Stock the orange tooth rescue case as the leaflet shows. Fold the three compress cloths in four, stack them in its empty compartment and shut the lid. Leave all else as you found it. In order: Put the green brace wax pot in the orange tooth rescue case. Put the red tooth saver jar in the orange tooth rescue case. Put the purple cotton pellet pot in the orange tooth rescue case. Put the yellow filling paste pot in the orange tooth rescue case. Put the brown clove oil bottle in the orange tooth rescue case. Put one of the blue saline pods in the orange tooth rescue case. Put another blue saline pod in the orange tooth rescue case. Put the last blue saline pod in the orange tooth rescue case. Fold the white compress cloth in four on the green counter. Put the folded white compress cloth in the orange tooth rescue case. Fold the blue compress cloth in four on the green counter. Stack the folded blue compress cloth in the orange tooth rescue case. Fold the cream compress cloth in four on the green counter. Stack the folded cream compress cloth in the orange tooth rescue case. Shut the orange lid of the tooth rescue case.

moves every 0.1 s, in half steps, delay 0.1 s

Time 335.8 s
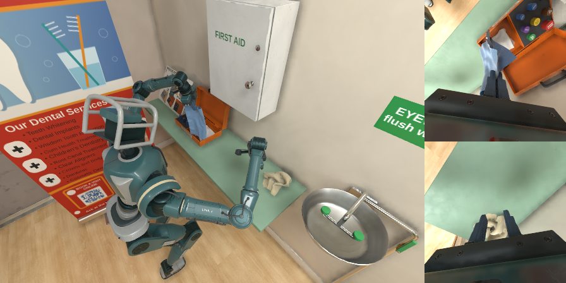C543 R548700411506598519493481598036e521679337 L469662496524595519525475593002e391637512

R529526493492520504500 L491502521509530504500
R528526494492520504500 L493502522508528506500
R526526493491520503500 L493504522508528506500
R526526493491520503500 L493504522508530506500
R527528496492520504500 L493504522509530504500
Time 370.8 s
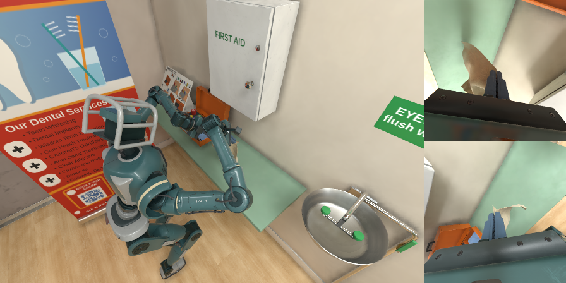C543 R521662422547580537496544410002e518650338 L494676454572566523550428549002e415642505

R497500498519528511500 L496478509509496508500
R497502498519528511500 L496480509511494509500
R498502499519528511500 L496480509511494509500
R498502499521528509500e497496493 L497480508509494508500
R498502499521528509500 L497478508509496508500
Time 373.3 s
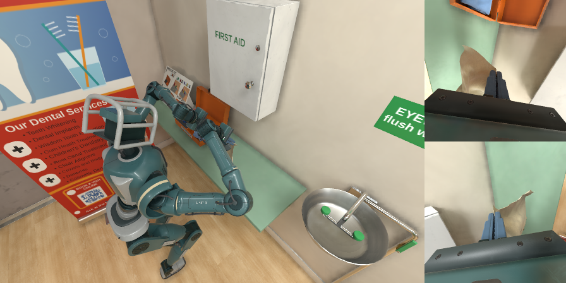C543 R519663421554575539446566448002e518651336 L492664458557570542557429542002e418631496

hold
hold
hold
R498502496501500498500 L496500499
R494506491 L491500496
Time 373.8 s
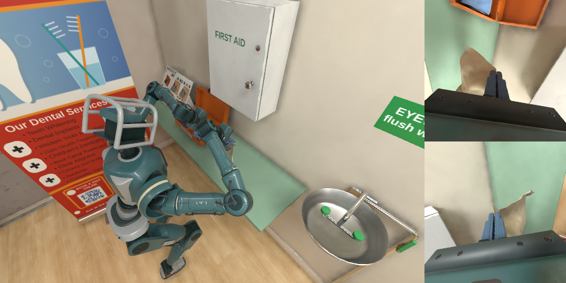C543 R519663421554575539446566449002e518651336 L492664458557570542557429542002e418631496

R491512482501500498500 L484502494
R489518476499498497500 L480504494
R489524473501496496500 L477508494
R489526476501496496500 L479512496499500502500
R493528481501498496500 L485514497
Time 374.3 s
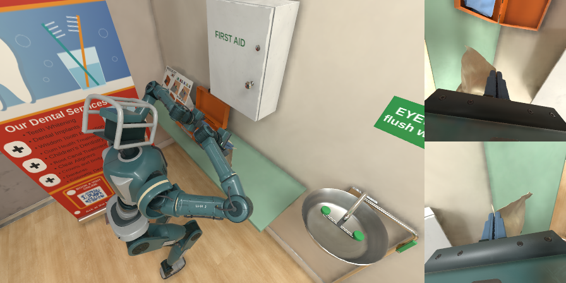C543 R517668416555572541449569448002e517654329 L487665457558570542557429542002e416631497

R496530488499498494500 L490516501
R501534496 L498522503502498501500
R506534502 L506528506e503504499
R512536508500500500500 L513532509
R515536510 L518534512
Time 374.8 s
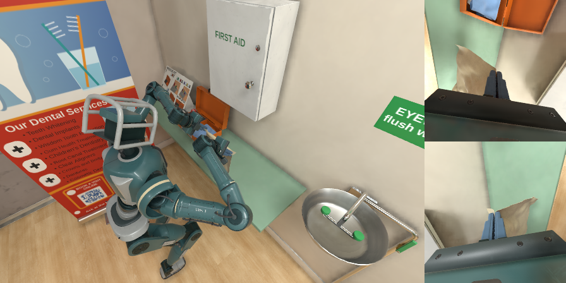C543 R517675414557571541452570447002e517658326 L486670457556571542557429542002e416632498

R517534511 L519536515
R518532512 L519534515
R517528514 L520530513
R517526514e503508499 L522528514
R520526513 L523528516
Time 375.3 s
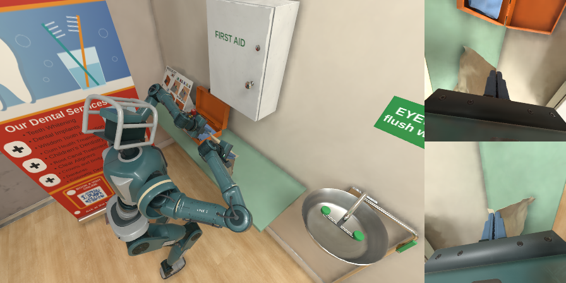C543 R521684418557571542452570447002e518663327 L492680461556571542557430542002e419638500

R522524514 L524526518
R521524516 L524526518
R521522516 L524524518
R522522514 L524524518
R523522516501500498500 L525524517
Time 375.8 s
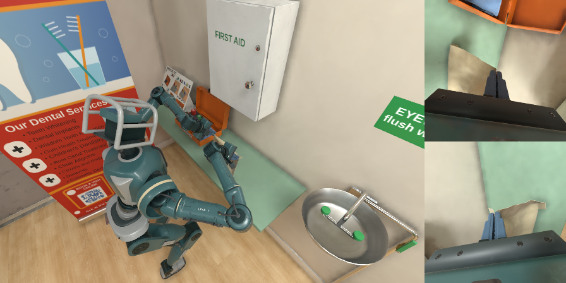C543 R527691422557571542452570447002e519666329 L498687466556571542557430542002e421643501

R523522516 L525524517
R522520514 L524524518
R522520514 L525522519
R522520517 L525524519
R524520518 L527524518
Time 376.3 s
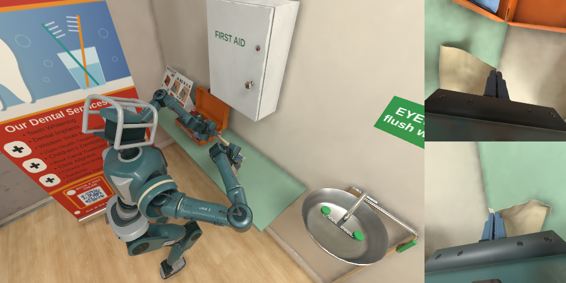C543 R533696426557570542452570447002e520669331 L505693471556571542557430542002e423648502

R523518516 L525522519
R523518516e503502509 L525520519e506510499
R523516516 L527522518e506508499
R524516518 L527520518
R524516518 L527520518
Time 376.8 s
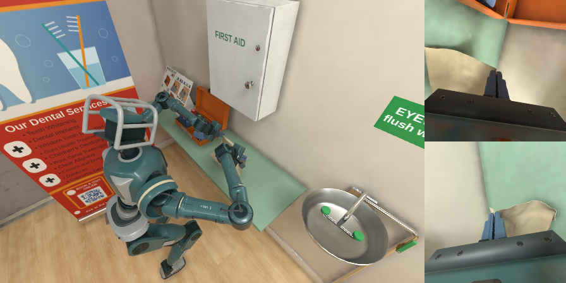C543 R539701430557570542452570447002e521670334 L512699476556571542557430542002e425651502

R525514519 L527518521
R527514518 L527518521
R527514518 L527518521
R527514518 L527516521
R527512521 L529516522
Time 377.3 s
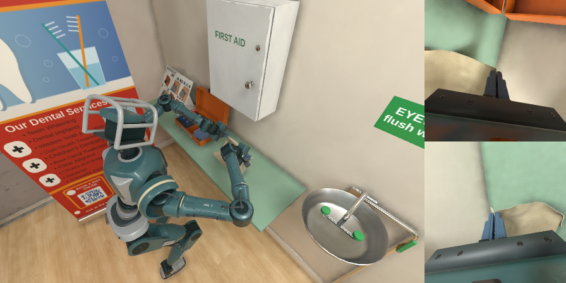C543 R546705436557571542452570447002e522672338 L519704482556571543557430542002e428655501

R527512521 L530516520
R524510518 L527514518
R522508514 L522510517
R515504510 L516506513
R510502507 L510504507
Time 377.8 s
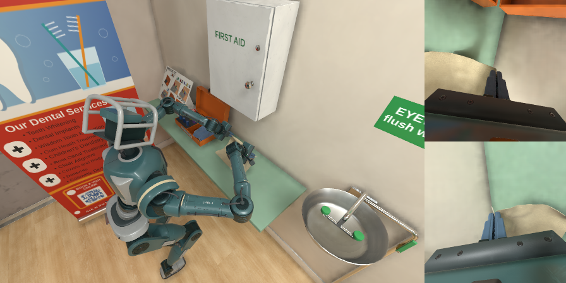C543 R553708440557571542452570448002e522674342 L526708487556571543557430542002e430659499

hold
R502500501
L500500500498500499500
hold
hold
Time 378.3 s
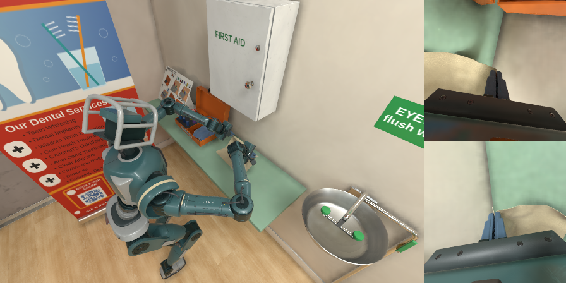C543 R553708441557570542452570448002e522674343 L527708487557571542557429542002e430659499

hold
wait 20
R498498499 L497496498
R495494497 L493490496
R489486491499500502500e499486494 L487482491499500502500e499496502
R484480487498500503500 L480474487498502503500e492476502
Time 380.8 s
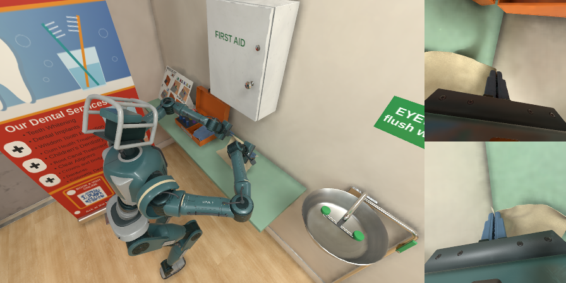C543 R553707440557571542452570448002e522674342 L526707487556571542557430543002e430659500

R481476485497500505500 L473468482497502505500
R478474483494500506500 L470464480497500505500
R476470482495500504500 L468462479497500505500
R475470481497500505500 L467462481498500506500
R475468481497500505500 L468462479498500506500
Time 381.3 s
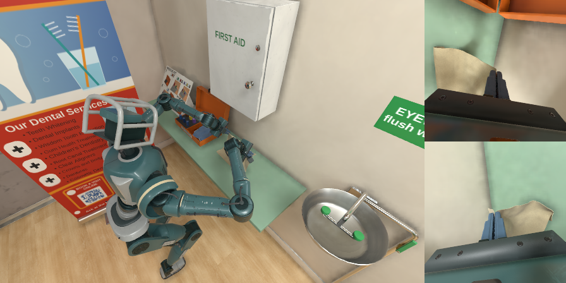C543 R547700436554574540450566445002e522670340 L518698482554574539560433544002e427652501

R475468481496500507500 L470464477497500505500
R473468479496500507500 L471464478494500506500
R471466478494500508500 L468464479494500508500
R470464477494502508500 L468464479494500508500
R468464476494502508500 L468464476494500508500
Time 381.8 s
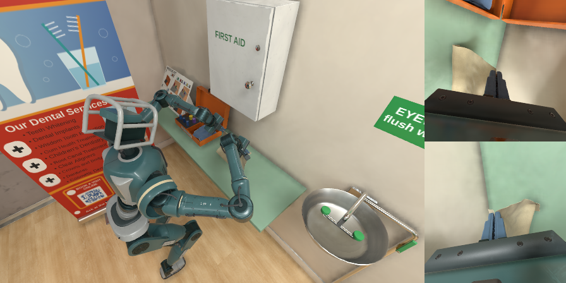C543 R539690430549579536445560442002e521664337 L509687475549579536564439547002e423646501

R468464476494500508500e494474494 L470464477494500508500e490472493
R468464476492500509500 L468466476494500508500
R467464478492500509500 L468464476494500508500
R468464479494500508500 L467464478494500508500
R468464476496500507500 L467464478494500508500
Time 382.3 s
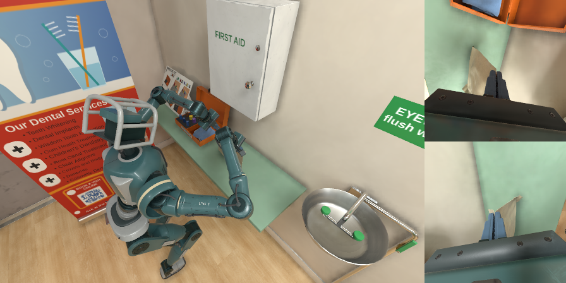C543 R531682424544584532441553439002e520659336 L501678469544584532567445550002e421641500

R468466476494500508500 L470466477494500508500
R470468480494500508500 L473468479494500508500
R477472484496500507500 L475474483496500507500
R483480489 L482480488
R488488492498502503500 L488488492498500503500
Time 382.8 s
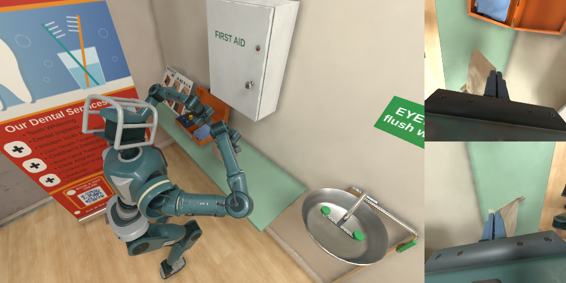C543 R524673419539588529439548437002e519655336 L494670464539588528571452552002e419636499

hold
hold
R501500498
hold
hold
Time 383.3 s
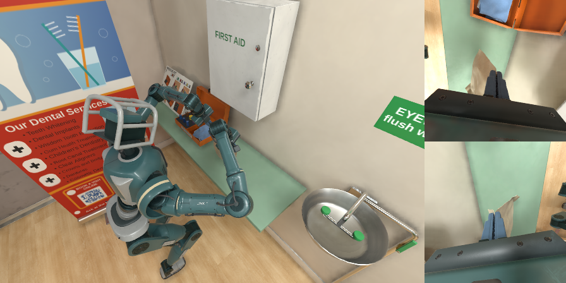C543 R523672418538588528438546437002e519654336 L493669463538588528571453552002e419636498

hold
hold
hold
hold
hold
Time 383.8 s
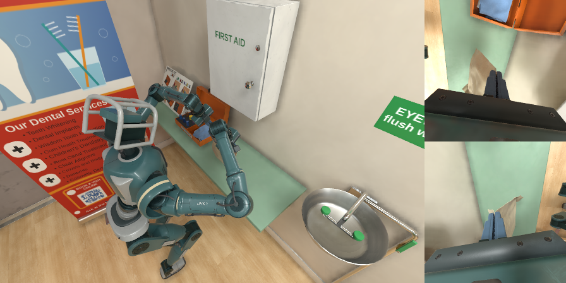C543 R523672418538588528438546437002e519654336 L493669463538588528571453552002e419636498

hold
hold
hold
hold
hold
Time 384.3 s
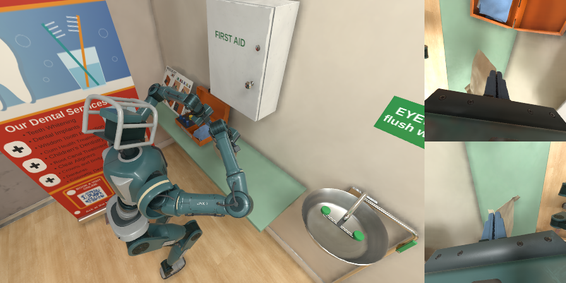C543 R523672418538588528438546437002e519654336 L493669463538588528571453552002e419636498

hold
hold
hold
hold
hold
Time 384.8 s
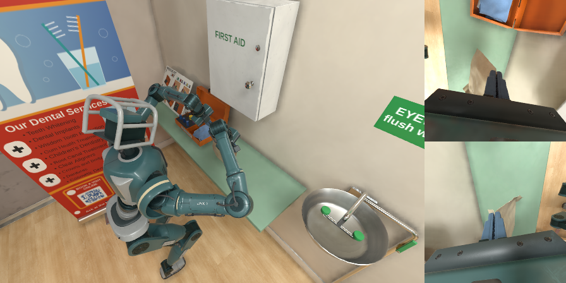C543 R523672418538588528438546437002e519654336 L493669463538588528571453552002e419636498

hold
hold
hold
hold
hold
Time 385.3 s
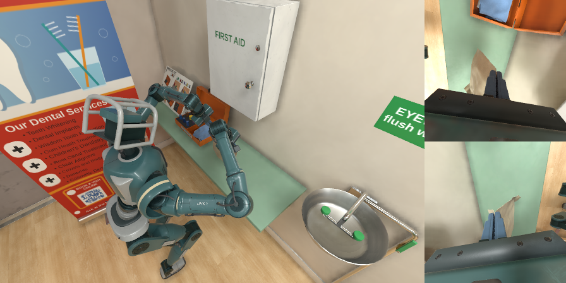C543 R523672418538588528438546437002e519654336 L493669463538588528571453552002e419636498

hold
R500502500 L498504499
R500506500501500498500 L498510496501500498500
R500512500502500497500 L498520496502500497500
R500516500502500497500 L497528498502500497500
R502522501502500497500 L500534500502500497500
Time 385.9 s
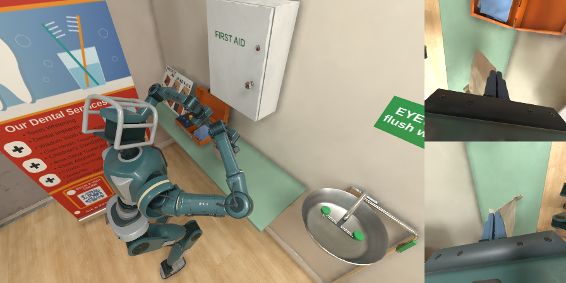C543 R523674418539587529438548438002e519655335 L493672463539587529570451552002e419637499

R505528503503500495500 L503536502503500495500e499506504
R510532507503500495500 L510536507504500493500
R517534511504500493500 L517534511503500495500
R521536516504500493500 L522534517503500495500
R524536518503500495500 L525534517505500496500
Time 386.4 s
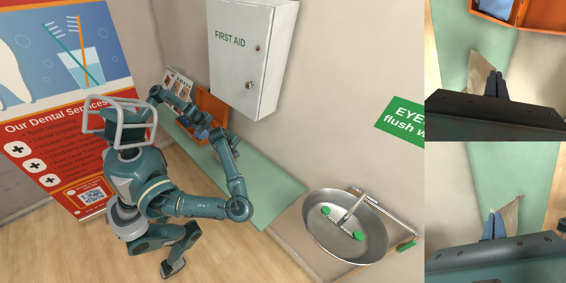C543 R525681419543585531441552439002e519659333 L494680464543585531568447550002e419639500

R525532517503500495500 L524532518506500494500
R523530516504500493500 L525530517504502493500
R523530516504500493500 L524528518503500495500
R524528518503500495500e502510504 L524526518503500495500
R525528519503500495500e502508504 L525526519503500495500
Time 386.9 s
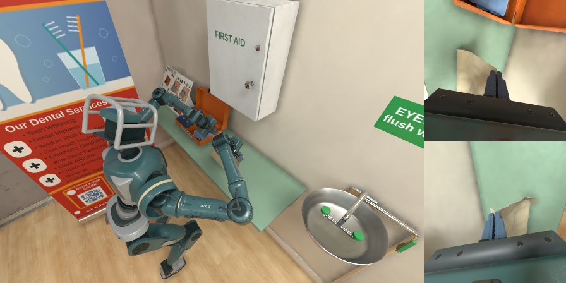C543 R531690424547581534444558441002e520664334 L501689469547581535566442548002e421644501

R525526519503500495500 L525526519504500493500
R528526519505500496500 L527526518504500493500
R528524519506498494500 L528526519503500495500
R528526519504500493500 L527526521503500495500
R527526521503500495500 L527524521503502495500
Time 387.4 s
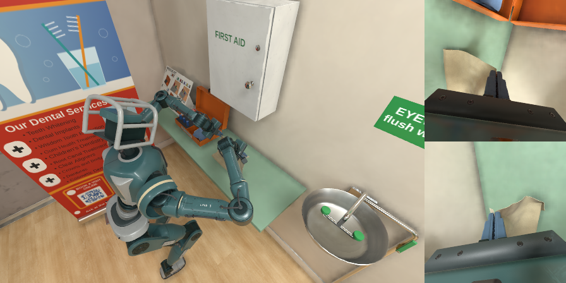C543 R539697430551577538447563443002e521668336 L509697474551578538562437546002e424650502

R527526521503500495500 L527524521503502495500
R527524518503500495500 L528524519503500495500
R527524518503500495500 L528524519503500495500e511510495
R527524521503500495500 L525524519503500495500
R527524521503500495500 L527522521503500495500
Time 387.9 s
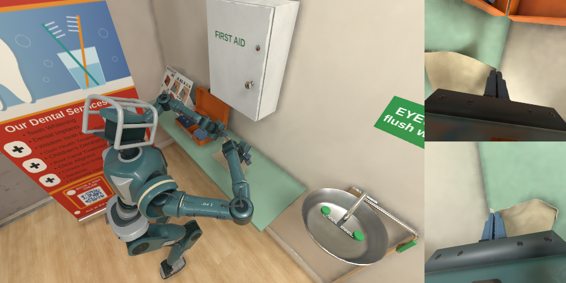C543 R545703434554574540449566445002e522671338 L515703479554575539560433544002e426653501

R528524519503500495500 L527522521503500495500
R527520518503500495500 L525520517503500495500
R522516514 L522518514
R515510510502500497500e501498506 L517512511502500497500
R510508507 L510508507
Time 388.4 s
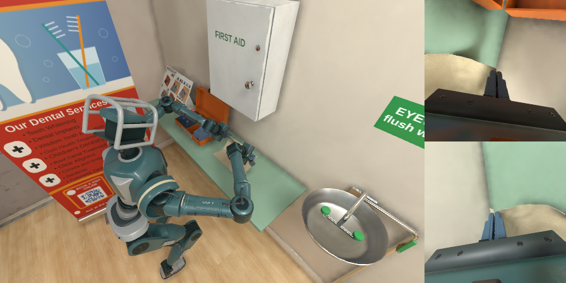C543 R552709439557571541452569446002e522674342 L522708484556571541558430542002e429657501

hold
hold
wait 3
R498500499 L497500501
R495500497 L492500497
R490500493 L487500491
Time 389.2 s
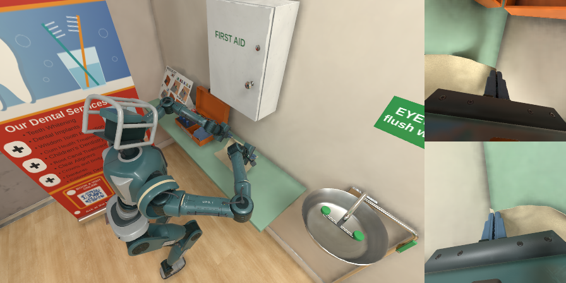C543 R553710440557571542452570447002e522674342 L523709485557571542557429542002e429658501

R487500491502500501500 L482498488
R485500490 L478500486
R483502489 L475502483
R485508490 L476508482
R488516489 L478516483
